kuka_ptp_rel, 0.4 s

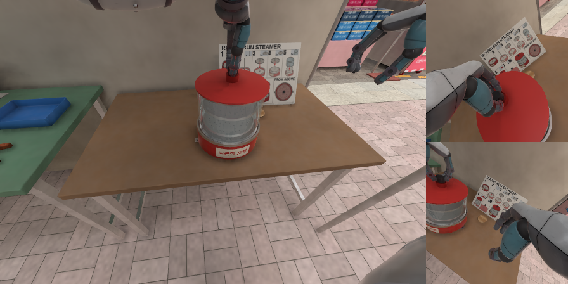R joints -8 72 81 118 92 -89 20, 497 -580 318, 1 17 -98, 100 -8 0, 54, tips 21 21 153, 34 95 155, 9 96 154. L joints 147 8 -90 97 76 -76 68, 683 -266 306, 1 2 -100, -90 44 0, 23, tips 22 -37 152, 33 -80 154, 9 -79 154. Torso joints 281. Base. Camera 253 -29 490, 64 -26 -73, -37 -93 0

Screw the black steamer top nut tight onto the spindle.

R: PTP_REL {A1 0.14, A2 0.18, A3 0.27, A4 -0.05, A5 0.13, A6 -0.25, A7 0.13}
R: GRIP(55.1)
L: PTP_REL {A1 -5.95, A2 2.97, A3 5.34, A4 -4.91, A5 15.47, A6 9.82, A7 -44.79}
L: GRIP(7.6)
L: SET_middle({middle_x 0.0, middle_y 1.2, middle_z -0.5})
SET_torso({t1 -2.6})
